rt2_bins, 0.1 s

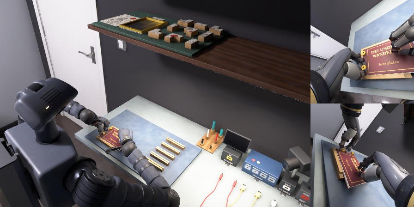R 460 130 54, 29 47 -84, 43 72 55, 3, tips 15 38 124, 23 56 126, 6 56 125, -10 40 66, -22 39 59. L 420 251 52, 0 0 -100, -90 -44 0, 11, tips 16 -32 124, 24 -58 125, 6 -58 125, -10 -40 63, -21 -39 57. Base. Camera -145 -678 1002, 60 56 -57, 69 -72 3

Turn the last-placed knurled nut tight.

0 128 128 128 128 128 128 223 128 128 128 128 128 128 128 128 128 128 128 128 128 128 128 128 128 128 128 128 91 255 128 128 128 128 128 128 128 128 128 128 128 128 128 128 128 128 128 128
